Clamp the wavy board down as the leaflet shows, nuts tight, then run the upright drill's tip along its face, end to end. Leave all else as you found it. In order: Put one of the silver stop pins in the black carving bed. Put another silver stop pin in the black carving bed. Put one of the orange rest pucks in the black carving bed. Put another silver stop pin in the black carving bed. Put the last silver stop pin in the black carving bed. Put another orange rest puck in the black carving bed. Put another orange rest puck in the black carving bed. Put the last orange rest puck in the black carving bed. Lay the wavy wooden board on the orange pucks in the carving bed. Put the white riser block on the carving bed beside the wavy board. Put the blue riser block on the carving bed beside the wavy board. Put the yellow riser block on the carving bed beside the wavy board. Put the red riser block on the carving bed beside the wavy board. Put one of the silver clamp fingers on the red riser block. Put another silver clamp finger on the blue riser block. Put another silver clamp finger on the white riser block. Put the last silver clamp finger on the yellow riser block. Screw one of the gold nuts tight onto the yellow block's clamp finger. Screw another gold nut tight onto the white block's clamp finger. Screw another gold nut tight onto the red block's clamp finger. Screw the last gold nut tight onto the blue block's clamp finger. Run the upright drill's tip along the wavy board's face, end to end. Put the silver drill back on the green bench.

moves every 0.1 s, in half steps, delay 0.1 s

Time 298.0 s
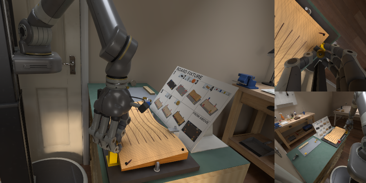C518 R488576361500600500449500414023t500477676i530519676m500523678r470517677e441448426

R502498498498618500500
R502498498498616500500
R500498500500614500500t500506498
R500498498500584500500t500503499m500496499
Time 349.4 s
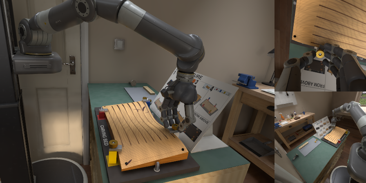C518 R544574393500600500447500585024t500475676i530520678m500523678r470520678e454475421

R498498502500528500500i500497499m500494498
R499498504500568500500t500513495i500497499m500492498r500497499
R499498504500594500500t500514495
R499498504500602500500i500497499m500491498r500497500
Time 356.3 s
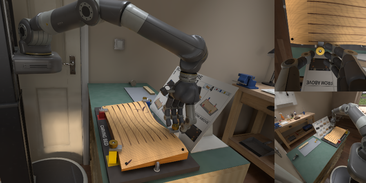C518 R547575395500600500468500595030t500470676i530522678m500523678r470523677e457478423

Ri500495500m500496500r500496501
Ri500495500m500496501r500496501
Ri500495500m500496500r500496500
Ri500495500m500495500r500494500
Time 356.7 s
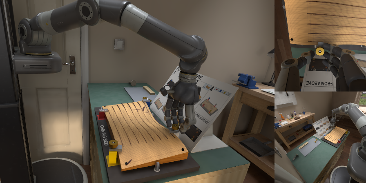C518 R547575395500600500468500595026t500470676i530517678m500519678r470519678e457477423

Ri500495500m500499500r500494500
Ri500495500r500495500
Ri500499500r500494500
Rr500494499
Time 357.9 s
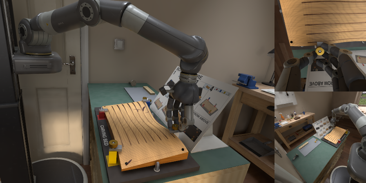C518 R547575394500600500481500598013t500479673i530510678m500515678r470497672e457478424

R499498494500536498500i500482492
R499498494500538500500
R501500496500538500500
R499500496498536500500
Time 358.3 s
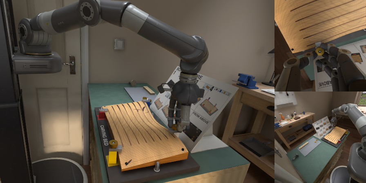C518 R547575393500600501509499600013t500479673i530508678m500515678r470495672e457478424

R499498496498536500500
R499498496500538500500
R499498496500538498500
R497498496498538498500
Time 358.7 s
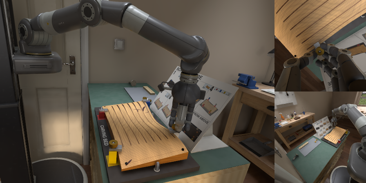C518 R547575393500600501532500595013t500479673i530508678m500516678r470495672e458479425

R497498496498538500500e497498496
R499500496500538500500i500485493m500479492
R497498496500538500500t500520492m500480492
R497498496498538500500t500514495i500488495m500483494r500503502
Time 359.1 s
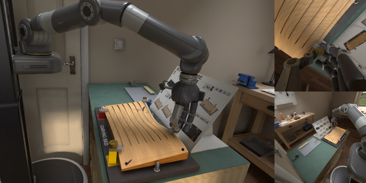C518 R547575392500600501560499580014t500479673i530508678m500516679r470495672e457478424

R497500496498538500500t500516493i500486493m500482492r500502501
R497500496500530500500t500510496i500492496m500489496r500501500
R498498498500516500500t500502499i500498499m500498499r500499499
Rt500499500i500501500m500501500r500500499
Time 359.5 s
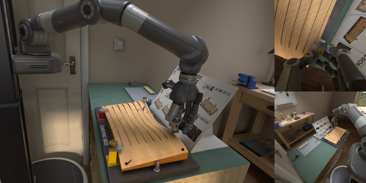C518 R546575391500600500579500561014t500478674i530508678m500516679r470497673e458478425

Rt500498500i500502500m500503500r500502500
Rt500497500i500503500m500503500r500504500
Rt500494500i500509499m500508499r500511502
Rt500487501i500514498m500511499r500524504
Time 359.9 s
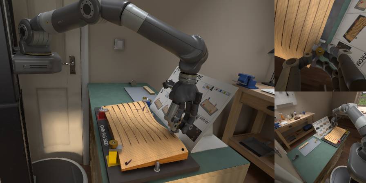C518 R546575391500600500580500560020t500476674i530510679m500519679r470498672e457477425

Rt500490502i500517499m500508500r500522505
Rt500495501i500514500m500503500r500519504
Rt500501501i500506501r500511502
Rt500504500
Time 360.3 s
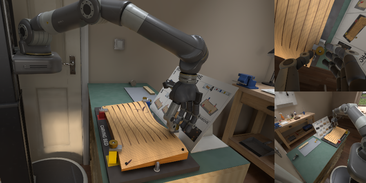C518 R546575391500600500580500560039t500466675i530527677m500528678r470521677e457477425

Rr500503501
Rt500503500
Ri500499500
Rr500501500
hold
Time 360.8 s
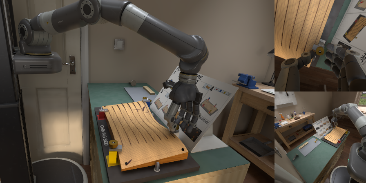C518 R546575391500600500580500560035t500470676i530528678m500528678r470527678e457477425

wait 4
R503498504500458500500
R506498507500414500500e494510483
R504498509500400500500e490510473
R504498509500398500500e487512468
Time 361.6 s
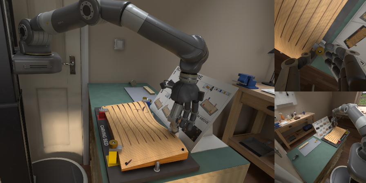C518 R547575392500600500557500582034t500470676i530527678m500528678r470528678e457478424

R502496512500396500500e488510472
R498498511500396500500m500499500r500499500e486508472
R500500508500424500500t500504500i500496500m500495500r500495500e490510480
R499504504500468500500
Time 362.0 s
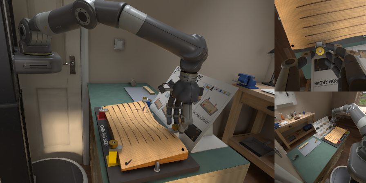C518 R547574394500600500492500600034t500470676i530527678m500528678r470528678e454480417

R500506502500494500500t500504500i500496500m500495500r500495500
Rt500504500i500496500m500494500r500495500
Rt500504500i500496500m500495500r500495500
Rt500504500i500496500m500494500r500495500
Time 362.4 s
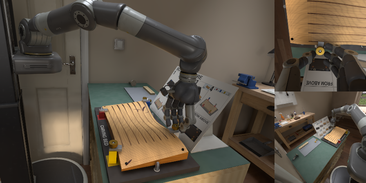C518 R547575395500600500467500595025t500474675i530524678m500523678r470523678e454481416

Rt500504500i500496500m500494500r500495500
Rt500504500i500496500m500498500r500495500
Rt500499500i500496500m500500499r500495500
Ri500496500r500495500
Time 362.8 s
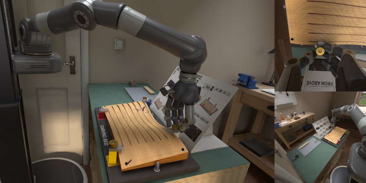C518 R547575395500600500468500595017t500477676i530518678m500518679r470516678e454481416

Ri500496500r500495500
Ri500496500r500495500
R500500498500510500500i500495500r500495500
R500500498500524500500t500506498i500498499m500497499r500497499
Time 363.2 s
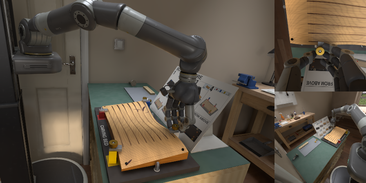C518 R547575395500600500468500595019t500476676i530514678m500518678r470511678e454481416

R502500498500534500500t500517494i500493496m500491497r500493496
R501500496500536500500t500526489i500488494m500486495r500489494
R500498498500536500500t500526488i500487494m500485494r500489494
R500498498500536500500t500520491i500489496m500486495r500495498
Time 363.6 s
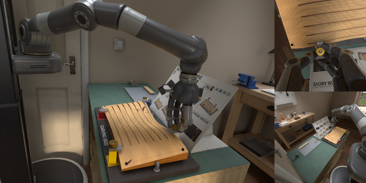C518 R547575394500600500490500600014t500481675i530512677m500518678r470503675e454482417

R500498498500536500500t500519492
R500498500500536500500t500521490i500487495m500484494r500499500
R500498500500538500500t500524488i500485494m500482493r500498499
R498498498500538500500
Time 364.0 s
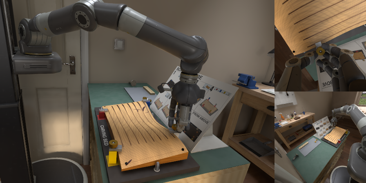C518 R547575393500600500517500598013t500481675i530512677m500518678r470498673e455482417

R498498500500536500500i500486494
R498498500500536500500
R498498500500538500500
R498498500500538500500e497498496
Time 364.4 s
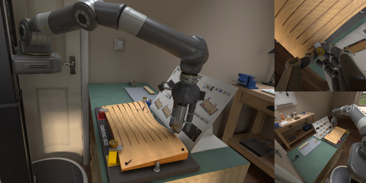C518 R547575392500600500544500590013t500482674i530512677m500518678r470496672e455482418

R498498500500538500500
R498498500500538500500
R498498500498538500500
R498498500498538500500t500522489
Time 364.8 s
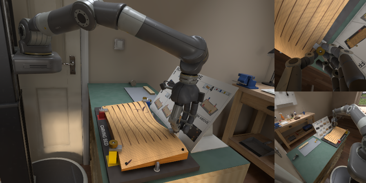C518 R546575391500600501567500574013t500482674i530512677m500518678r470496672e454481417

R498498502500528500500t500511496i500494498m500491497
R500496502500514500500t500499500i500499500m500501500
Rt500498500i500501500m500503500r500502500
Rt500497500i500501499m500504500r500503500
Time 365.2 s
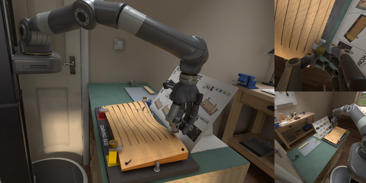C518 R546575390500600500579500561012t500482674i530514678m500517678r470496672e454481418

Rt500497499i500503499m500505500r500505500
Rt500491500i500512499m500509500r500517503
Rt500489500i500514500m500507500r500521504
Rt500489501i500510501r500523505
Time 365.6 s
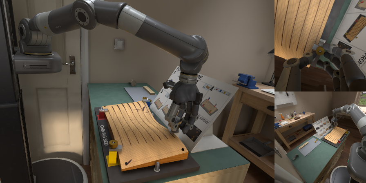C518 R546575391500600500580500560024t500476675i530518677m500523678r470502672e454481418

Rt500496501r500516504
Rt500502501
Rr500505501
hold
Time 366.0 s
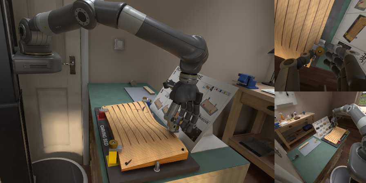C518 R546575391500600500580500560037t500468676i530528678m500528678r470525678e454481418

Rt500501500
hold
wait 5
R501498504500458500500e496506491
R504498507500416500500
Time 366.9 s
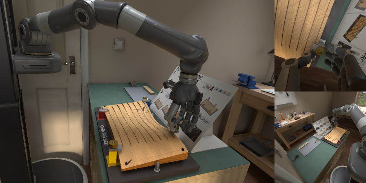C518 R546575391500600500580500560034t500470676i530528678m500528678r470527678e454481418

R504498509500402500500
R504498511500400500500
R502498512500400500500
R500498508500402500500
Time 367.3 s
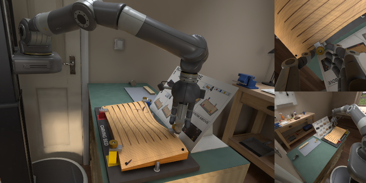C518 R547574393500600500532500595034t500470676i530528678m500528678r470527678e454482417

R499500506500420500500t500505500i500495500m500496500r500496500
R499504506500460500500
R498506502500490500500t500505500i500495500m500496500r500496500
Rt500505500i500495500m500496500r500496500
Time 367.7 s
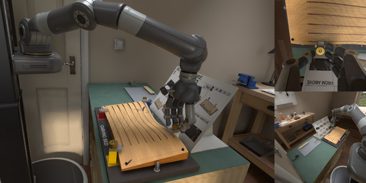C518 R547574394500600500469500595031t500472676i530526678m500526678r470526678e454481416

Rt500505500i500495500m500496500r500496500
Rt500505500i500495500m500496500r500496500
Rt500501500i500495500m500496500r500496500
Rt500499500i500495500m500496500r500496500
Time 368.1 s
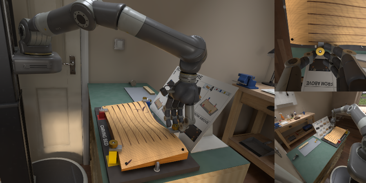C518 R547575394500600500468500595020t500478676i530519678m500521678r470520678e454481416

Ri500495500m500496500r500496500
Ri500495500m500501500r500496500
Ri500495500r500496500
Ri500499500r500496500
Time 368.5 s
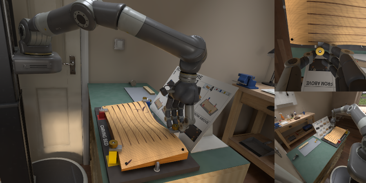C518 R547575395500600500468500595019t500476676i530514678m500518678r470516678e454481416

R500500498500506500500r500496500
R502500498500522500500r500495500e499506496
R502500498500532500500i500500499r500495500
R501500496500536500500r500495500
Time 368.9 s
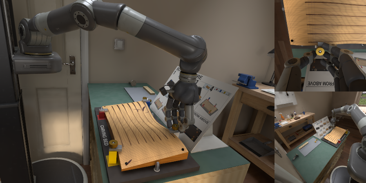C518 R547575394500600500472500596020t500476676i530514679m500520678r470512678e454482416

R502498498500536498500t500511496i500494497m500495498r500497498
R502498498500536498500t500521492i500488496m500489497r500493496
R499498496500536500500t500529486i500484494m500485495r500489494
R500498498500536500500i500484493m500486495
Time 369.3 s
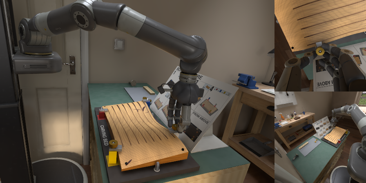C518 R547575394500600500499500600017t500478676i530513678m500519677r470506677e454482416

R500498500500536500500i500483493m500484494r500493497
R500498500500536500500t500524488r500497499
R500498500500538500500r500499500
R500498500500538500500i500485494
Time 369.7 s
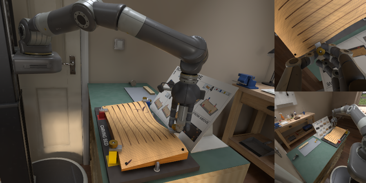C518 R547575392500600500529500596013t500482674i530511677m500519678r470496672e454482417

R500498500500538500500
R500498500500538500500
R500498500500540500500
R500498500498540500500
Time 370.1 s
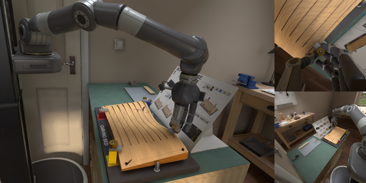C518 R546575391500600501551500586014t500482674i530510678m500519678r470496672e454482417

R500498500498540498500
R502498500500540498500m500481493e495496497
R504498499500532500500t500514494i500493497m500488496
R506496501500516500500t500501500i500501500m500498500
